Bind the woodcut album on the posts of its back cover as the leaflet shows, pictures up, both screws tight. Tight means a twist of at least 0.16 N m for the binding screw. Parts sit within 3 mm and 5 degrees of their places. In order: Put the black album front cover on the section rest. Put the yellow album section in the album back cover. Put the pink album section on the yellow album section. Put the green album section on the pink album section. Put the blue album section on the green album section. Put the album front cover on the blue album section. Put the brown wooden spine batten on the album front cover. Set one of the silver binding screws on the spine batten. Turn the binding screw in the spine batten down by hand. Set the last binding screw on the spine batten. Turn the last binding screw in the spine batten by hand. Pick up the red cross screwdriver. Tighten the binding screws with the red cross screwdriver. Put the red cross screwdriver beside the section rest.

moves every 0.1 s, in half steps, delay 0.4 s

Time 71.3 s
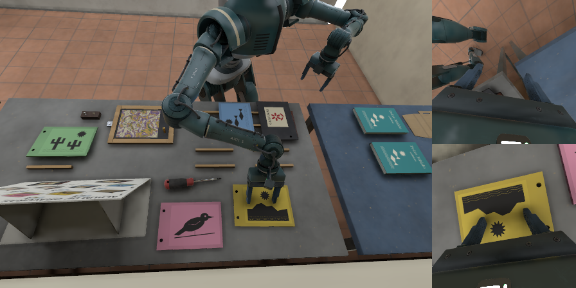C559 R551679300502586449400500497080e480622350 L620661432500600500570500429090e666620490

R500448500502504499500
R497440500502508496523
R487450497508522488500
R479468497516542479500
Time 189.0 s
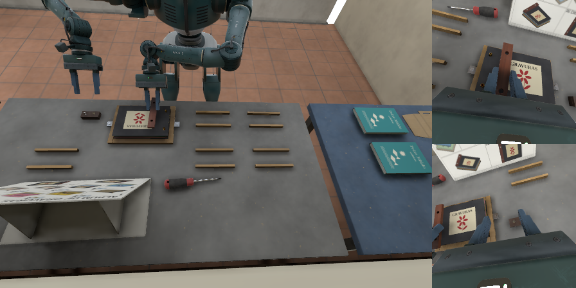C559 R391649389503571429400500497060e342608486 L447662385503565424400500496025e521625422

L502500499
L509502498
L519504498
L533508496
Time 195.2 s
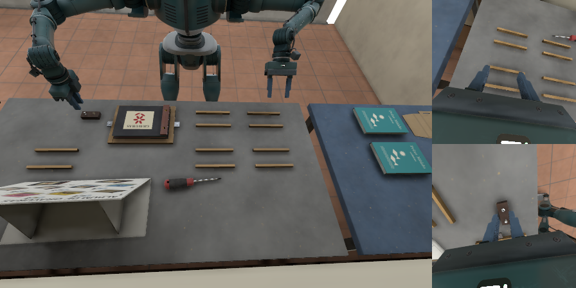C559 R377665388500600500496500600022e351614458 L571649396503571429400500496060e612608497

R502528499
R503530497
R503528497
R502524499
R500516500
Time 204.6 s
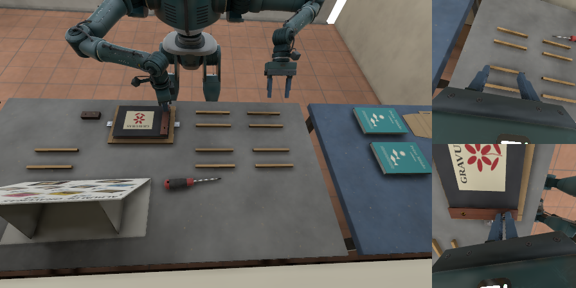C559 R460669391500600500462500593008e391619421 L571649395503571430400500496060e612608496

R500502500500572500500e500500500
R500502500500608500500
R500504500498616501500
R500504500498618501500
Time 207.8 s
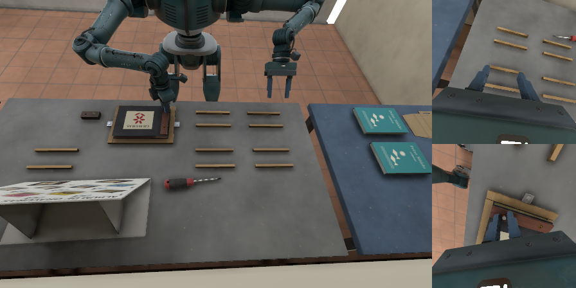C559 R460670391500600500565500424016e393627422 L571649395503571430400500496060e612608496

R500500500502388499500
R500500500500388500500
R500500500500388500500
R500500500500386500500
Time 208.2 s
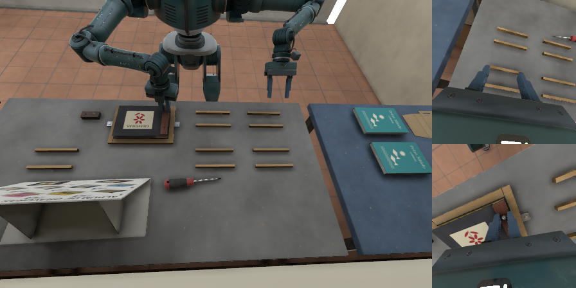C559 R459670391500600500600500497016e392624422 L571649395503571430400500496060e612608496

R500500500501386502500e500484497
R500500500501388502500
R500500500500388500500
R500500500502388499500
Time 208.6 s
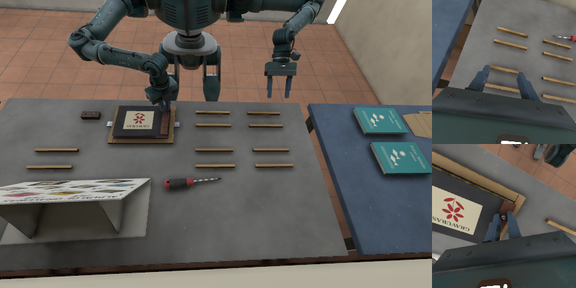C559 R460670391501600500569499572016e391622422 L571649395503571430400500496060e612608496

R500500500502388499500
R500500500500388500500
R500500500500386500500e499488498
R500500500500388500500
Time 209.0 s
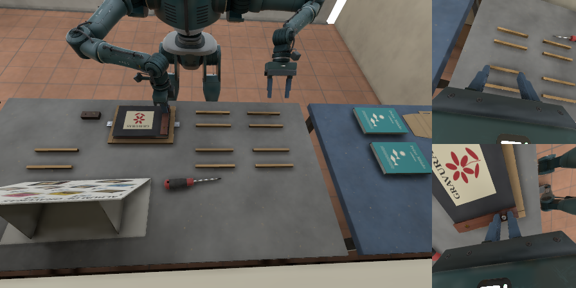C559 R460670391500600500492500600016e391620422 L571649395503571430400500496060e612608496

R500500500500388500500
R500500500502388499500
R500500500502388499500
R500500500500388500500e497488500
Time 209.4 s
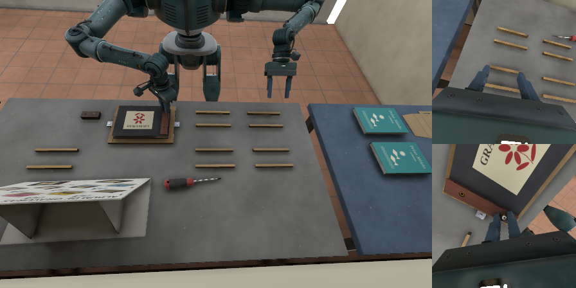C559 R460670391500600501421500561016e391619421 L571649395503571430400500496060e612608496

R500500500500388500500
R499498498500388500500
R500500500500394500500
R500500500500434500500
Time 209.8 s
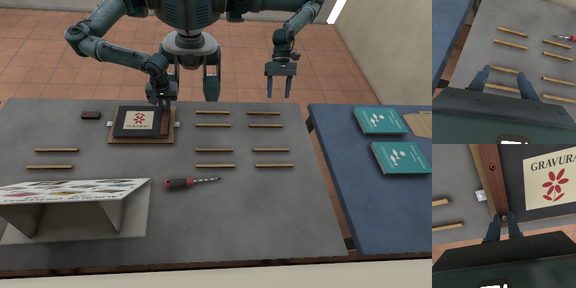C559 R460670391500600501402500482016e391618421 L571649395503571430400500496060e612608496

R500500500500476500500
hold
hold
R500502500500504500484
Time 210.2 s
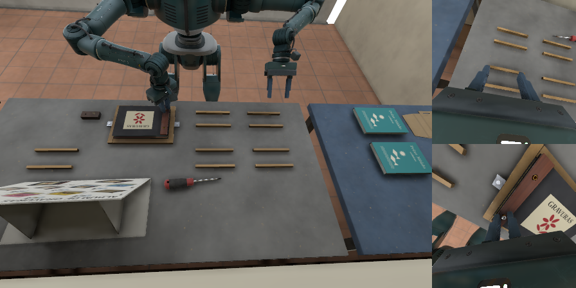C559 R460670391500600500442500418016e391616421 L571649395503571430400500496060e612608496

R500504500500516500500
R500504500500556500500
R500504500500596500500e500502500
R500504500500616500500
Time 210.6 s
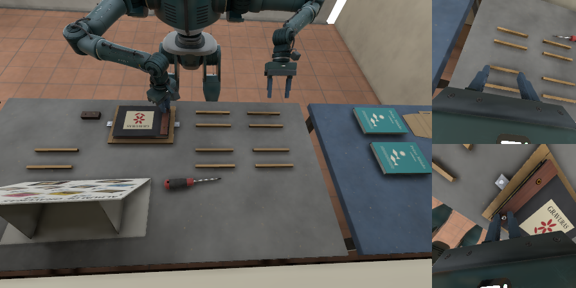C559 R460670391500600500446500416016e391616421 L571649395503571430400500496060e612608496

R500504500500620500500
R500504500500620500500
R500504500500622500500e498504501
R500504500498622501500
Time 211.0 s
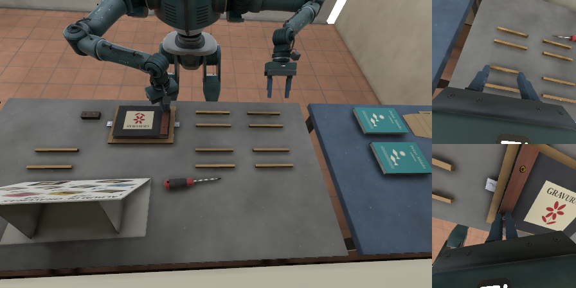C559 R460670391500600500412500452008e391616421 L571649395503571430400500496060e612608496

R500504500498620501500
R500504500500620500500
R500504500500622500500
R500504500500622500500e498504501
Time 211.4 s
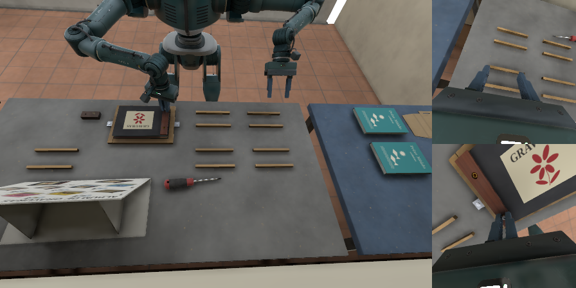C559 R459670391500600501408500539008e391618421 L571649395503571430400500496060e612608496

R500504500498620501500
R500504500498620501500
R500504500500620500500
R502504499500622500500
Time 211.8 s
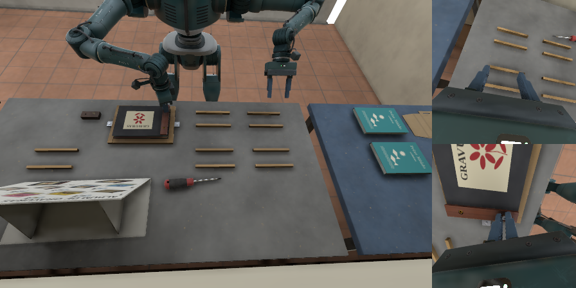C559 R459670391500600501473500596008e391620422 L571649395503571430400500496060e612608496

R502504499500620500500
R502504499497620500500e501510502
R500504500497620500500
R500504500500622500500
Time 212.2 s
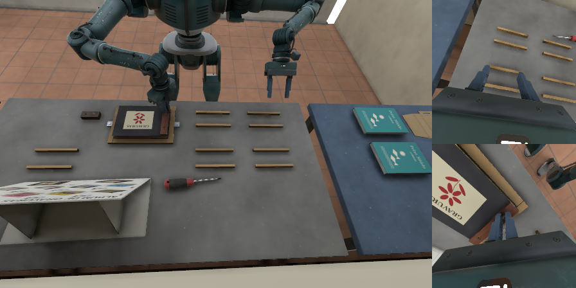C559 R459670391500600500558499582008e391621422 L571649395503571430400500496060e612608496

R500504500500622500500e501510502
R502504499500622500500
R500504500500620500500
R500504500497620500500
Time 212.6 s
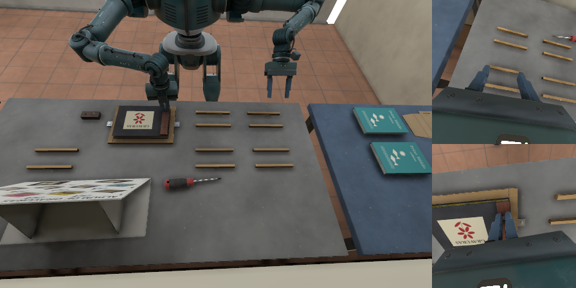C559 R459670391500600500600500506008e392624422 L571649395503571430400500496060e612608496

R500504500498620501500
R500504500500620500500e504512502
R500504500500614500500
R500504500500572500500
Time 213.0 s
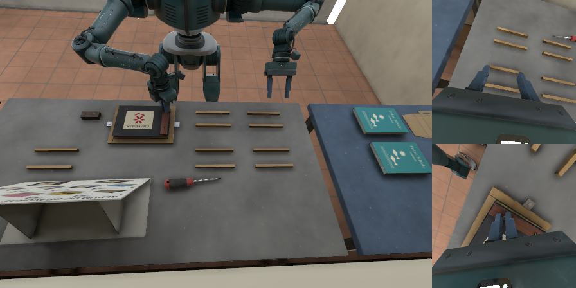C559 R459670391500600500567500426008e392626422 L571649395503571430400500496060e612608496

R500504500500526500500
hold
hold
R500504500500454500510
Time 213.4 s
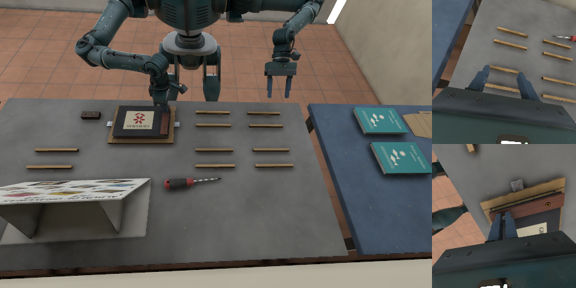C559 R459670391500600500490500400008e393629423 L571649395503571430400500496060e612608496

R500504500500408500508
R500502500500388500500
R500502500500386500500e493482498
R500500500502386499500
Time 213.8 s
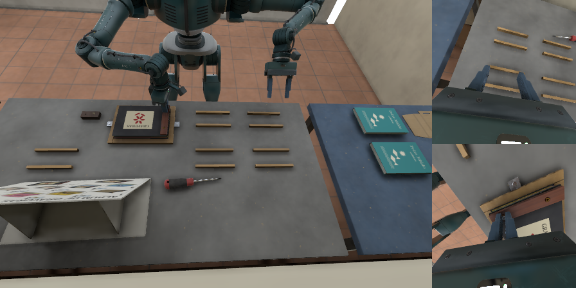C559 R459670391500600500489500401009e393630423 L571649395503571430400500496060e612608496

R500500500503388500500
R500500500500388500500
R501500502500388500500
R500500500500388500500e497484497
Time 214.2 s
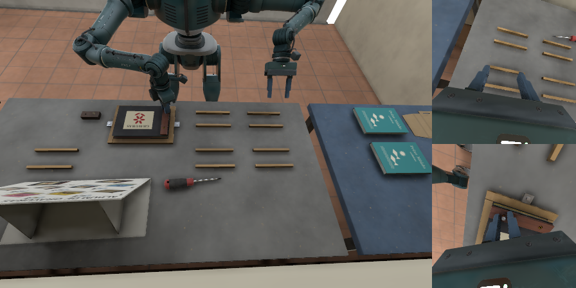C559 R459670391500600500565500424016e393627423 L571649395503571430400500496060e612608496

R500500500501388502500
R500500500500388500500
R500500500502386499500
R500500500502388499500
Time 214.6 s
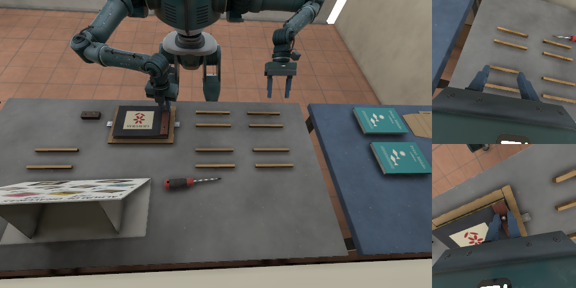C559 R460670391500600500600500497016e392625422 L571649395503571430400500496060e612608496

R500500500500388500500e499486498
R500500500500388500500
R500498500500388500500
R500500500501388502500
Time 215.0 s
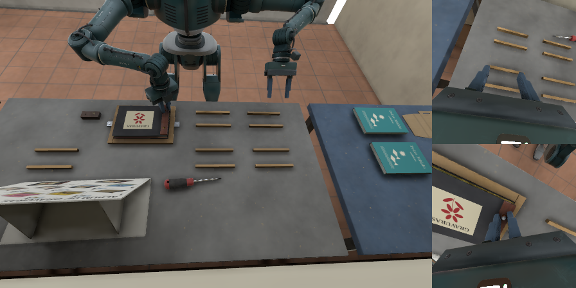C559 R460670391501600500569499572016e391623422 L571649395503571430400500496060e612608496

R500500500500388500500
R500500500500388500500
R500498500500388500500e500484497
R500498500500386500500
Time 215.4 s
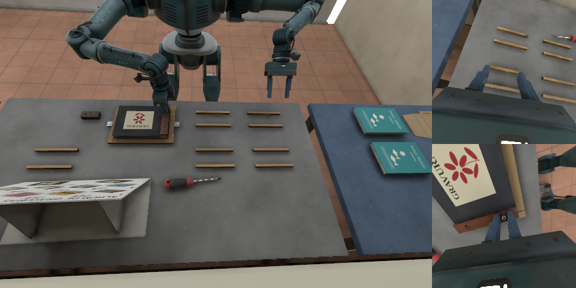C559 R460670391501600500493500600016e391620422 L571649395503571430400500496060e612608496

R499500498500388500500
R498500501503388500500
R500500500503388500500
R500500500500388500500
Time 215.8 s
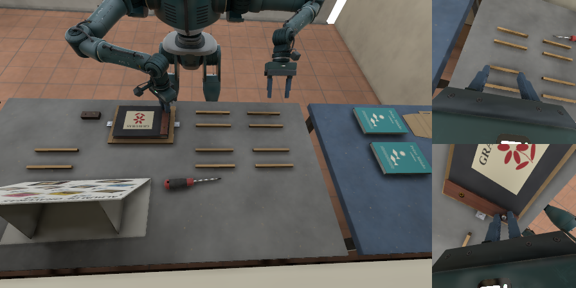C559 R460670391500600500421500562016e391619421 L571649395503571430400500496060e612608496

R500500500499388498500e497490500
R499498498500388500500
R499498498502396499500
R500500500502434499500
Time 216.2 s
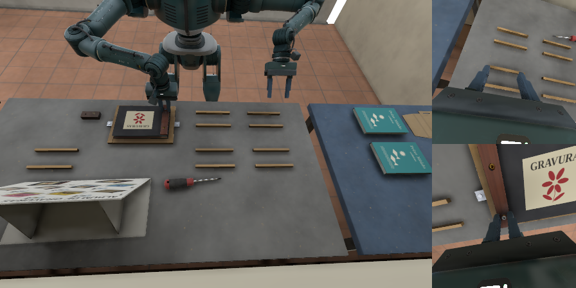C559 R460670391500600501401500483016e391617421 L571649395503571430400500496060e612608496

R500500500500476500500
hold
hold
R500502500500502500484
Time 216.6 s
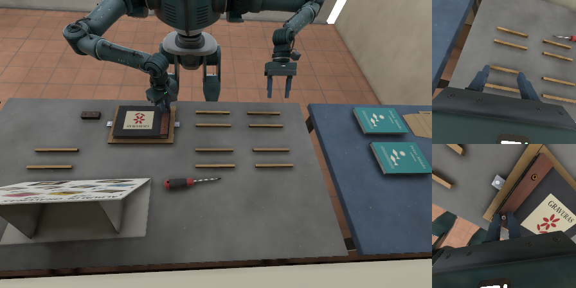C559 R459670391500600500441500419016e391616421 L571649395503571430400500496060e612608496

R500504500500512500500
R500504500500554500500
R500502500500596500500e500502500
R500502500500616500500
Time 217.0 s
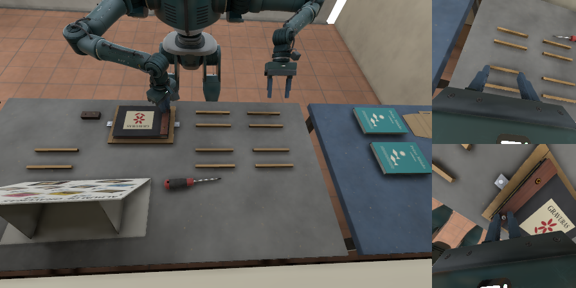C559 R459670391500600500445500417016e391616421 L571649395503571430400500496060e612608496

R500502500498622501500
R500502500498622501500
R500502500500620500500e498504501
R500502500500620500500
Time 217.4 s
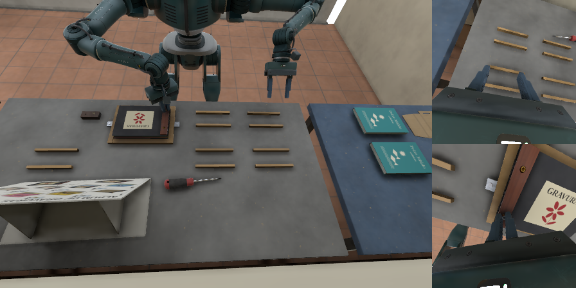C559 R460670391500600501412500452008e391616421 L571649395503571430400500496060e612608496

R500502500498620501500
R500502500498620501500
R500502500500620500500
R500502500500620500500e498504501
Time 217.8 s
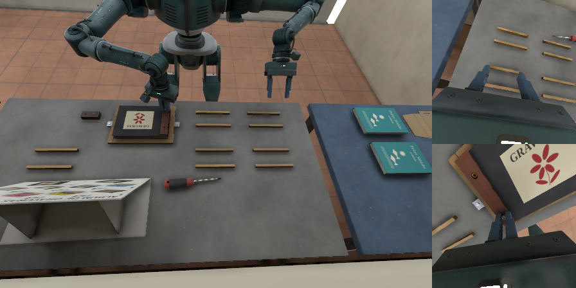C559 R460670391500600501408500539008e391618421 L571649395503571430400500496060e612608496

R500502500498620501500
R500504500498620501500
R500504500500620500500
R500502500499620498500
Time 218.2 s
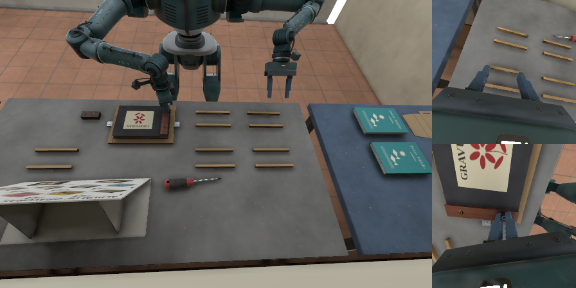C559 R460670391500600501473499596008e391620422 L571649395503571430400500496060e612608496

R500502500500622500500e501510502
R500504500500620500500
R500504500500620500500
R500504500498620501500e501510502
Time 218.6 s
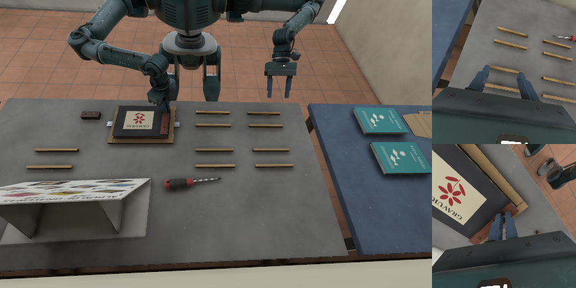C559 R459670391500600500558500581008e391622422 L571649395503571430400500496060e612608496

R500504500498620501500
R500504500500620500500
R500504500499622498500
R500504500498622501500e504512502
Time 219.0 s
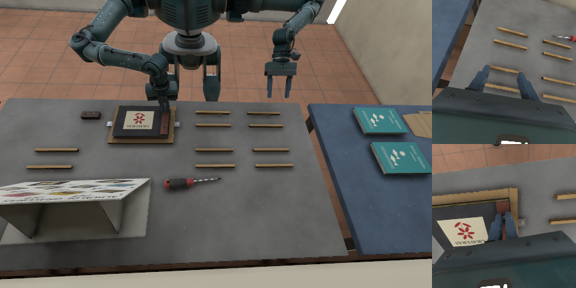C559 R459670391500600500600500505008e392624422 L571649395503571430400500496060e612608496

R500502500500620500500
R500504500500620500500
R501502502500612500500
R500502500498572501500e501506502
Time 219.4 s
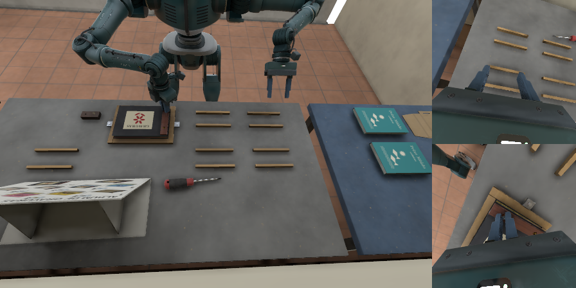C559 R459670391500600500566500425008e392627423 L571649395503571430400500496060e612608496

hold
R502502499500504500500
hold
hold
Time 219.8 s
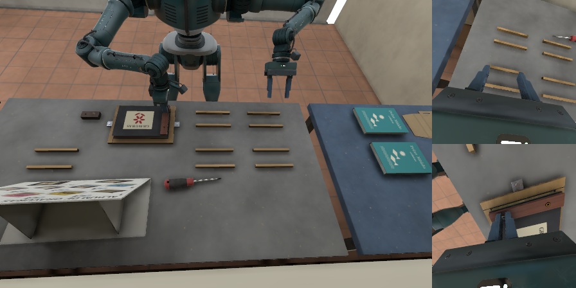C559 R459670391500600501490501401008e393630423 L571649395503571430400500496060e612608496

R500502500499452498510
R500502500500406500508
R500502500500388500500
R500502500502386499500
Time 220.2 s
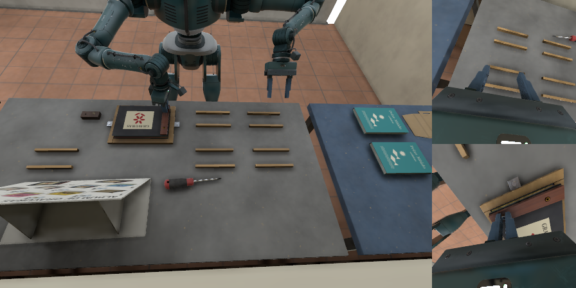C559 R459670391499600500485500401008e394630423 L571649395503571430400500496060e612608496

R500502500502386499500e495482497
R499500498501388502500
R500500500500388500500
R500500500500388500500
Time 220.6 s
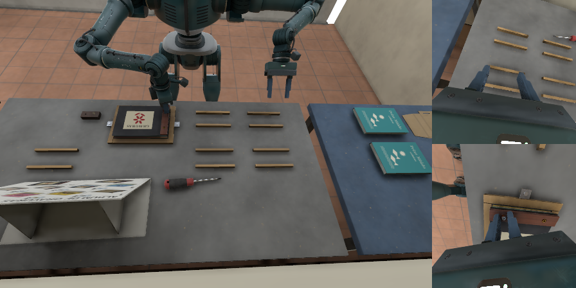C559 R460670391500600500547500412016e393628423 L571649395503571430400500496060e612608496

R498500501500388500500
R500500500501388502500
R500500500501386502500e500486497
R500500500502386499500
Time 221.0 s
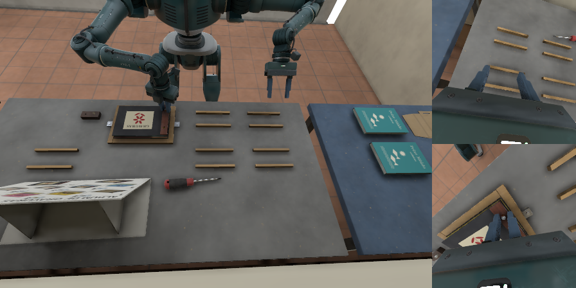C559 R460670391501600500597499476016e392625422 L571649395503571430400500496060e612608496

R500500500502388499500
R500500500500388500500
R500500500500388500500e500486497
R500500500500388500500
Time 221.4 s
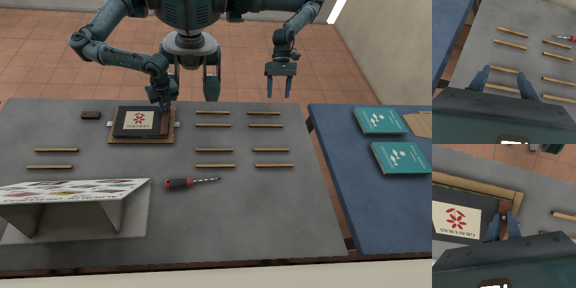C559 R460670391500600500582500557016e392623422 L571649395503571430400500496060e612608496

R500498500500388500500
R500498500501388502500
R500500500501388502500
R500500500502388499500e499488498
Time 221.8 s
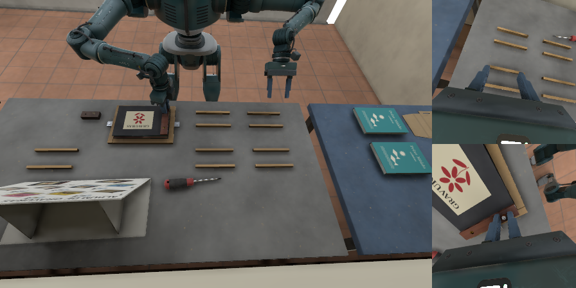C559 R460670391501600500514500599016e391621422 L571649395503571430400500496060e612608496

R500500500502388499500
R500498500500388500500
R500500500500386500500
R500500500500386500500
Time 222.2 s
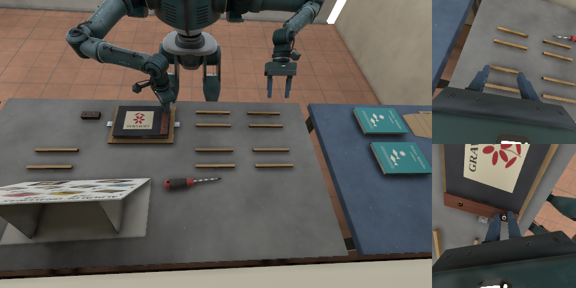C559 R460670391500600501436499577016e391619421 L571649395503571430400500496060e612608496

R500500500502388499500e497488500
R500498500502388499500
R499498498500388500500
R500500500500396500500
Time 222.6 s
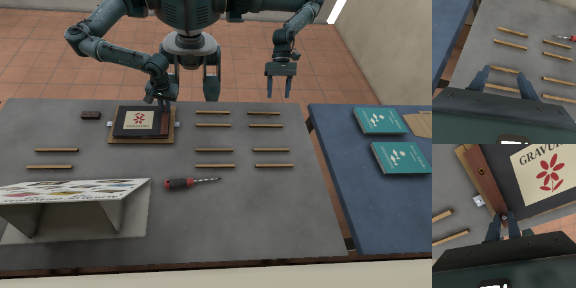C559 R460670391500600500400500503016e391618421 L571649395503571430400500496060e612608496

R500500500500434500500
R500500500500476500500
hold
hold
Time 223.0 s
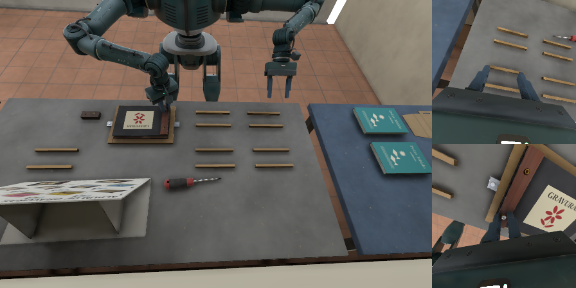C559 R459670391500600500430500429016e391616421 L571649395503571430400500496060e612608496

R500502500500504500484
R500504500500514500500
R500504500500554500500
R500502500500596500500e498504501
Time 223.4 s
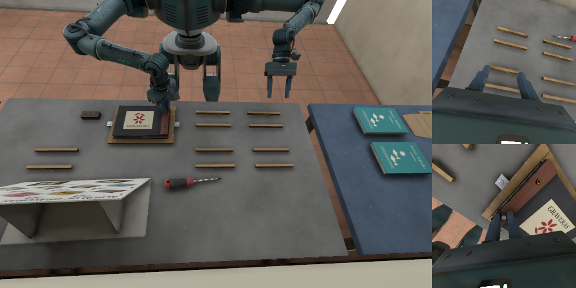C559 R460670391500600500445500416016e391616421 L571649395503571430400500496060e612608496

R500502500500616500500
R500502500500620500500
R500502500498620501500e498506501
R500502500498620501500
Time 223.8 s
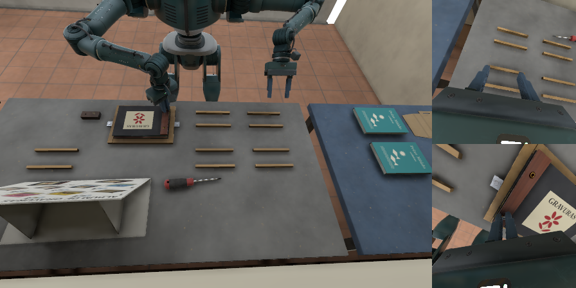C559 R460670391500600500425500434008e391616421 L571649395503571430400500496060e612608496

R500502500500620500500
R500502500500622500500e498504501
R500502500500620500500
R500502500498620501500
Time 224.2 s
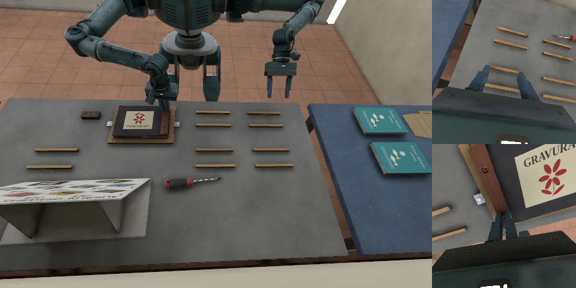C559 R459670391500600500401500517008e391618421 L571649395503571430400500496060e612608496

R500502500498620501500
R500502500500620500500
R502502499500622500500e503508500
R502502499498622501500
